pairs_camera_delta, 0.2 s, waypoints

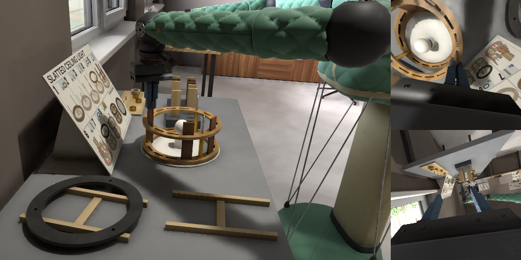R -65 -452 1704, -12 75 -65, 99 10 -6, 66. L -127 -75 974, -7 91 40, -87 14 -47, 4. Camera 1259, 8 -91 -41

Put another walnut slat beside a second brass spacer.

R: position x=+0 y=+0 z=+0 rotation rx=-0.1 ry=+0.0 rz=+0.0 | L: position x=-3 y=+33 z=+15 rotation rx=+0.0 ry=+0.0 rz=+0.0 grip=-4
